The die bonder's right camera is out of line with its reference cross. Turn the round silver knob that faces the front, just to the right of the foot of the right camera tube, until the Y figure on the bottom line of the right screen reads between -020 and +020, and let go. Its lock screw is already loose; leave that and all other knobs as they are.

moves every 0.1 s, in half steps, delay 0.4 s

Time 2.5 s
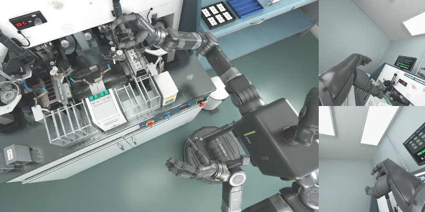C570 R464608348420495440475413541026t515518624i515576625m506543574r490540566l478538559e562679400 L517650264428501569560550562096t515512623i521394624m504394625r487393622l472396602e582715188

R493502507533508509500 L498494511494502499500
R493504507537508508500 L498494514494502499500
R490508514552512508500 L495492521493504500500
R492512520565514509500 L494492526492506499500
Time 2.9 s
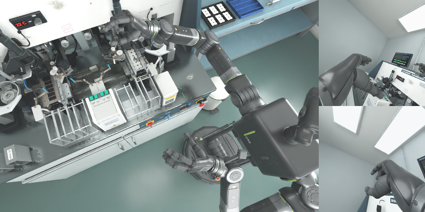C570 R459611350415507447487401507027t515518624i515576625m506543574r490540566l478538559e561675399 L515649270431505572563553557096t515512623i521394624m504394625r487393622l472396602e579711190

R496518525572514506500 L492490527492506499500
R499522527574514505500 L493490529490506500500
R506524530574516502500e517464503 L493490529490506500500e486468508
R510528532574516502500e519464503 L493490529490506500500
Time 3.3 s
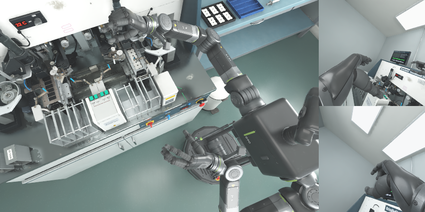C570 R456613352412516456493402480027t515518624i515576625m506543574r490540566l478538559e561672399 L514648273432508573564555553096t515512623i521394624m504394625r487393622l472396602e578708190

R515530536575516499500e522468504 L493490529490506500500
R516536537574516497500 L495492531490506500500
R520538542574516495500 L493492529489506498500
R524542544574516495500 L493490529489506498500
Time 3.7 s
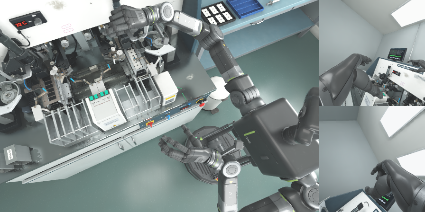C570 R456618359408530476491422438027t515518624i515576625m506543574r490540566l478538559e563665399 L512647279435514575566558547096t515512623i521394624m504394625r487393622l472396602e575703192

R528544547576514493500 L493490529489506498500
R529550548576514493500 L496490532490506500500
R528554554576514493500 L494490533490506500500e487464516
R528560554575514492500 L495490535490506500500e489448508
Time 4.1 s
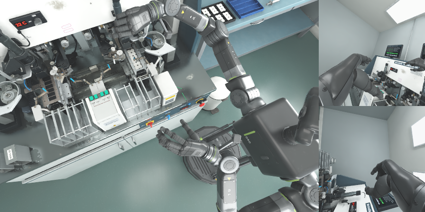C570 R458626368407537502482459411027t515518624i515576625m506543574r490540566l478538559e567660400 L511646285438519576569560541096t515512623i521394624m504394625r487393622l472396602e573698194

R527566557574516490500 L492490535489506498500e491432501
R530570557572518488500 L494490536487508499500e494424502
R532576560572520488500 L493488539487508499500e496420508
R533586562572520488500 L494488541486506500500e498418511
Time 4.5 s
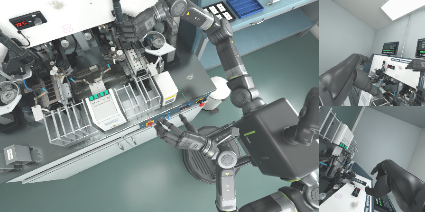C570 R463635378410533527473506404027t515518624i515576625m506543574r490540566l478538559e572659401 L510645291441525577570563534096t515512623i521394624m504394625r487393622l472396602e570692197

R532600563565522489500 L494488541487506499500e498420521
R530612560556524490500 L494490541487506499500e502420520
R528620554548526491500 L493492539487506499500e504422524
R526618545540524491500 L494490536487506499500e507428524
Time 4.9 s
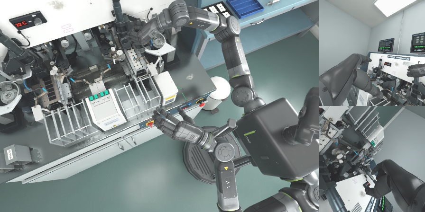C570 R469648391416520551464550421027t515518624i515576625m506543574r490540566l478538559e580658404 L508644299445531577572564525096t515512623i521394624m504394625r487393622l472396602e569679197

R528608537534520493500 L493492529490504500500e504442524
R526586531525514494500 L496494522493504500500e504456524
R523560523519510496500 L499494516496502501500e505464518
R520540515512508496500 L501496509496502501500e505472514
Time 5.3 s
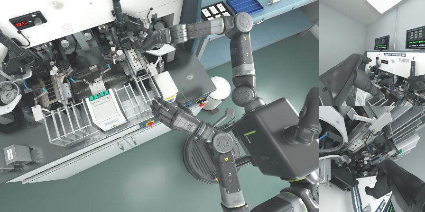C570 R474669403426504567458576450027t515518624i515576625m506543574r490540566l478538559e591652404 L507642307448538576573566517096t515512623i521394624m504394625r487393622l472396602e570664200

R512518506 L500496503
hold
hold
hold
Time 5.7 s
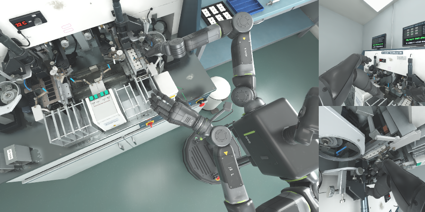C570 R479684409432494573457584467027t515518624i515576625m506543574r490540566l478538559e592652404 L506642311450542576574567512096t515512623i521394624m504394625r487393622l472396602e571655203

hold
R500498497 L503498498
R500502500503498500500
R497512509507494503500
R495522521508490504500 L500498497
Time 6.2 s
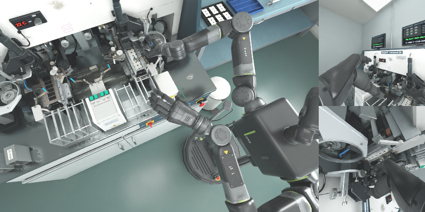C570 R480686409433494574457585469027t515518624i515576625m506543574r490540566l478538559e592652404 L506642312450542576574567511096t515512623i521394624m504394625r487393622l472396602e571653204

R490530531507492503500
R487530534
R486524529
R490514521t500504500i500496500
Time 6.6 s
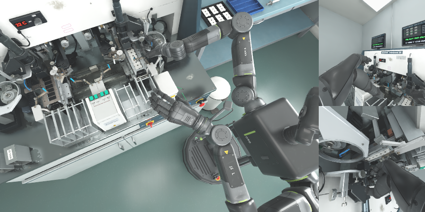C570 R480687410432492573457585470027t515518624i515576625m506543574r490540566l478538559e592652404 L506642312450542576574567511096t515512623i521394624m504394625r487393622l472396602e571653204

R494506512t500509500i500491500
Rt500512500i500488500
R500498500t500511500i500489500
Rt500501500i500497499
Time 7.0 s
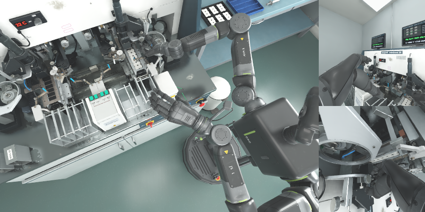C570 R477693416430490571457586470027t515518624i515576625m506543574r490540566l478538559e592654405 L506642312450542576574567511096t515512623i521394624m504394625r487393622l472396602e571653204

Rt501506498i501492497m500500498r500501498l501501498
Rt502512496i502487495m500500497r500500497
Rt502513496i502486496l501501497
Rt502515496i502485496m500500497r500500497
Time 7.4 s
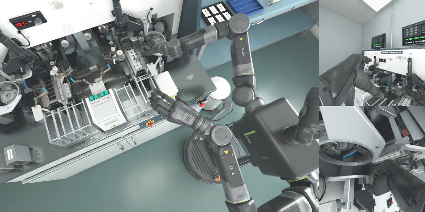C570 R476693418430490571458586470014t515526625i515568626m506543574r490540566l478538559e591655405 L506642312450542576574567511096t515512623i521394624m504394625r487393622l472396602e571653203

Rm500500497r500500497l501500498
R504494495m500500497l500500498
Rm500500497r500500497l500500498
hold
Rt501513497m500500497r500501497l500501498
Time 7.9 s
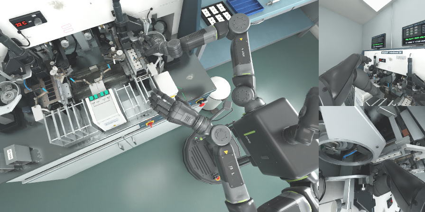C570 R476693418430490571458586470013t515527624i515567625m506544571r490540563l479540557e591655405 L506642312450542576574567511096t515512623i521394624m504394625r487393622l472396602e571653204

hold
Rm500500497r500501497l500501498
R503496498502498496500
R503494498505498487500
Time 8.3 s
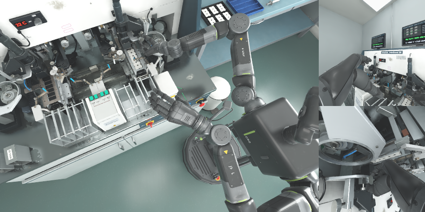C570 R476693418430490571458586470013t515527624i515567625m506544567r490540560l479540554e591655405 L506642312450542576574567511096t515512623i521394624m504394625r487393622l472396602e571653203

R503494498515496472500m500501499r500501499l500501499
R503492498523496457500
R503492498528494446500
R503492498529494441500r499501499
R503492498529492443500
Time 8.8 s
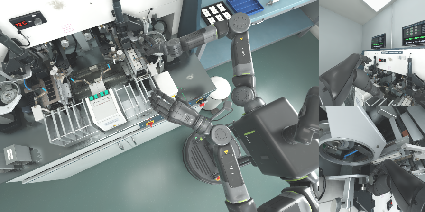C570 R476693418429492570462588472013t515528624i515568625m506544564r490541557l478541552e591654404 L506642312450542576574567511096t515512623i521394624m504394625r487393622l472396602e571653203

R503492498529492443500
R503492498529492443500e450482477
R502490496530492442500
R502490496530492442500
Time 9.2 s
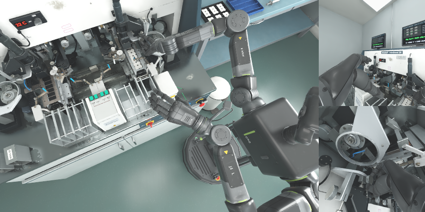C570 R476693418426505567495599488013t515528624i515568625m506545563r490542556l478542551e585646401 L506642312450542576574567511096t515512623i521394624m504394625r487393622l472396602e571653203

R502490496529492443500
R502490496527492444500
R502490496527492444500
R502490496527490444500
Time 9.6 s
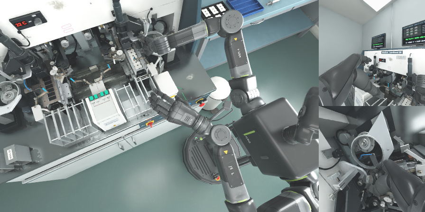C570 R476693418427520565531595507013t515528624i515568625m506545563r489542556l478542551e576643396 L506642312450542575574567511096t515512623i521394624m504394625r487393622l472396602e571653203

R502490496527490444500
R500490497526490443500t499513496r500501500
R500490497524490444500
R500490497523492442500
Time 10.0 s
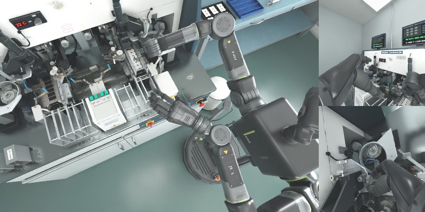C570 R476693418433534566562575524013t516528624i515568625m506545563r489542556l478542551e565640390 L506642312450542575574567511096t515512623i521394624m504394625r487393622l472396602e571653203

R499490496522494441500
R498490497521496439500
R498490497519496440500
R498490497519496440500
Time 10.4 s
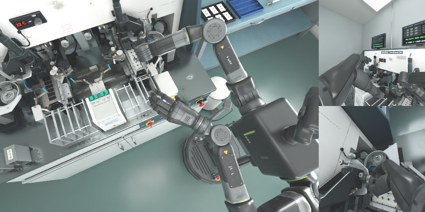C570 R476693418444547568582543538013t515528624i515568625m506545563r490543556l478542551e555637382 L505642312450542576574567511096t515512623i521394624m504394625r487393622l472396602e572653203

R498492497521498439500
R497492495520498442500
R497492495520500445500
R498492497516500453500
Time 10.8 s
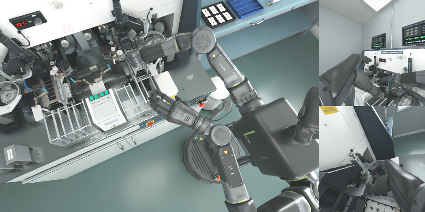C570 R476693417463557574590503543013t515528624i515567625m506545563r490543556l478542551e544638371 L505642312450542576574567511096t515512623i521394624m504394625r487393622l472396602e571653203

R498492497514500464500
R500492497508500480500
hold
R503492498502500499500
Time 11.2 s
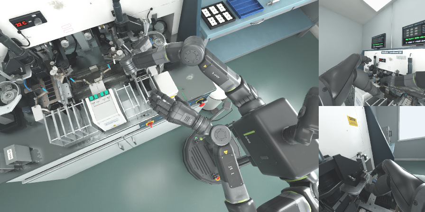C570 R476693417484558580584465542013t515528624i515567625m506545563r490543556l478542551e534643361 L505642312450542576574567511096t515512623i521394624m504394625r487393622l472396602e571653203

hold
hold
Rt499510497i502488497
R504492495t500503499i501496499
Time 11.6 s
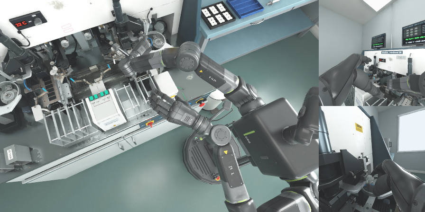C570 R476693417493556583578452539013t515527624i515567625m506545563r490543556l478542551e530647357 L506642312450542576574567511096t515512623i521394624m504394625r487393622l472396602e571653203

R505492494t500499500i500501500
R506492491t500499500i500501500
R508490487t500498500i500502500
R512488482t500497500i500502500
R518474473499498506500t500494500i500506500m500500502r500499501l500499501
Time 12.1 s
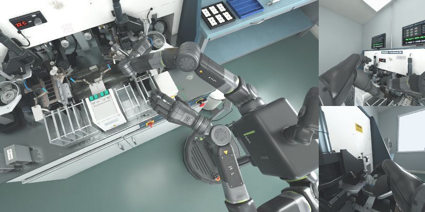C570 R476693417493556583578452539014t515527624i515568625m506545563r490543556l478542551e530647357 L506642312450542576574567511096t515512623i521394624m504394625r487393622l472396602e571653203

R524456461497498509500t500489500i500511500m500499506r500500503l500500503
R531434447494498519500t500484500i500515500m500500506r500499505l501498505
R536422436491500526500t500481500i500517500m500500506r501497505l501499503
R538418432490500534500t500481500i500518500m500500506r500498505l501498505
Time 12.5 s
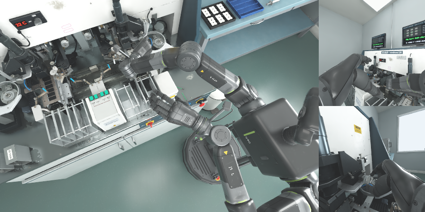C570 R477692414492555583578452539018t515524624i515571625m506545563r490543556l478542551e531645356 L505642311450542576574567511096t515512623i521394624m504394625r487393622l472396602e571653203

R539422434489500537500t500483500i500517499r500500503e559438515
R535430439489500537500t501485499i501514498r500501503l501499503
R531442447490502531500t500490499r500500502l500500502
R525456458493502525500m500500501
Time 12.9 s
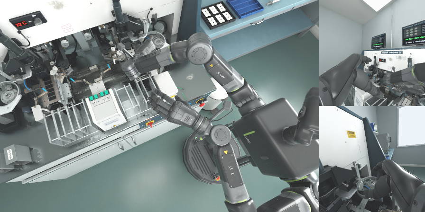C570 R482680404484557580583464542044t515507624i515588626m506544570r490541561l478540555e538634357 L506642312450542576574567511096t515512623i521394624m504394625r487393622l472396602e571653204

R518470470494502516500r500499501l500500501
R511482485497500509500
Rr500500501
hold
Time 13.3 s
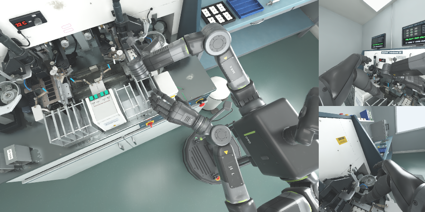C570 R487668393471557577589486544070t515489623i515605624m506544574r490541565l479539559e549623359 L506642312450542576574567511096t515512623i521394624m504394625r487393622l472396602e571653204

hold
R503498498
hold
hold
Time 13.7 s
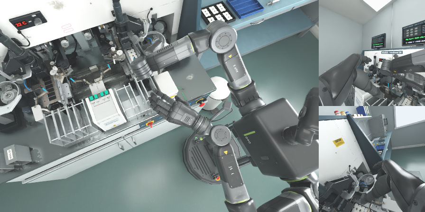C570 R489666391468557576590492544071t515488623i516605624m506544574r490540566l479539560e552620359 L505642312450542576574567511096t515512623i521394624m504394625r487393622l472396602e571653204

hold
hold
hold
hold
hold
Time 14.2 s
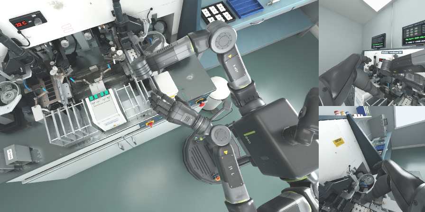C570 R489666390468557576590492544071t515488623i516605624m506544574r490540566l479539560e552620359 L506642312450542576574567511096t515512623i521394624m504394625r487393622l472396602e571653204

hold
hold
hold
hold
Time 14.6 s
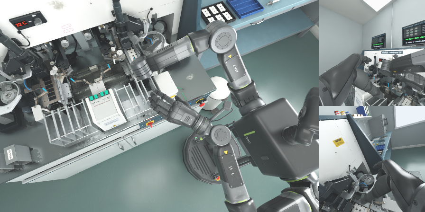C570 R489666390468557576590492544071t515488623i516605624m506544574r490540566l479539560e552620359 L506642312450542576574567511096t515512623i521394624m504394625r487393622l472396602e571653204

hold
hold
hold
hold
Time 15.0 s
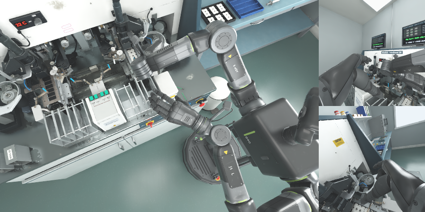C570 R489666390468557576590492544071t515488623i516605624m506544574r490540566l479539560e552620359 L506642312450542576574567511096t515512623i521394624m504394625r487393622l472396602e571653204

hold
hold
hold
hold
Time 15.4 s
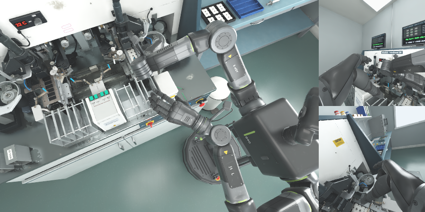C570 R489666390468557576590492544071t515488623i516605624m506544574r490540566l479539560e552620359 L506642312450542576574567511096t515512623i521394624m504394625r487393622l472396602e571653204

done
